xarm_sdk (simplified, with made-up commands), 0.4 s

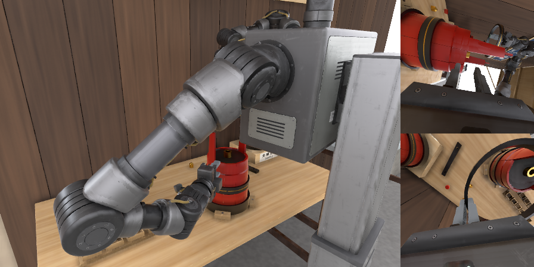R 513 -200 359, 0 0 -100, -72 69 0, 6. L 286 88 219, 41 -91 0, 0 0 100, 32. Base. Camera -227 657 631, 68 -65 -35, -69 -72 0
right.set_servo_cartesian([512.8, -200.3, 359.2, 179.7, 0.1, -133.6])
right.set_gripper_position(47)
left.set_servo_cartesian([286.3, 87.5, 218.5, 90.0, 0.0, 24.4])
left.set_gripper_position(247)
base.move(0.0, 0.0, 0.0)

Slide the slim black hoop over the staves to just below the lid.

right.set_servo_cartesian([449.0, -116.0, 392.8, 180.1, 0.2, -134.5])
right.set_gripper_position(2)
left.set_servo_cartesian([286.0, 87.6, 218.6, 90.0, 0.0, 24.4])
base.move(0.1, 0.0, 0.0)
